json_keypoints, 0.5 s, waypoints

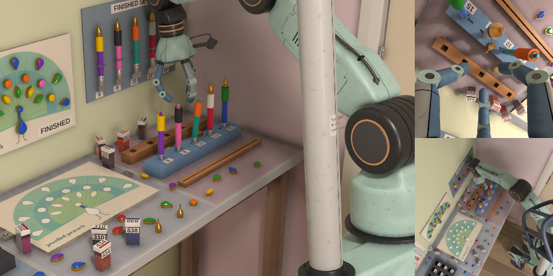R 580 26 132, -16 -9 -98, -46 89 -1, 50, tips 0 -33 147, 29 17 147, -28 16 147. Camera -739 886 733, 74 -53 -41, -57 -82 2
{"arm": {"points": [599.0, 36.9, 250.0, 596.2, -5.2, 132.3, 564.4, 57.0, 131.6], "thumb": [0.0, -32.7, 146.8], "index": [28.9, 16.9, 146.6], "middle": [-28.3, 16.2, 146.5]}}

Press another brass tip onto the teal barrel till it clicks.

{"arm": {"points": [596.0, 37.8, 205.9, 593.7, -5.6, 88.7, 544.8, 44.1, 92.0], "thumb": [0.0, -32.8, 146.8], "index": [29.0, 16.9, 146.6], "middle": [-28.4, 16.2, 146.5]}}
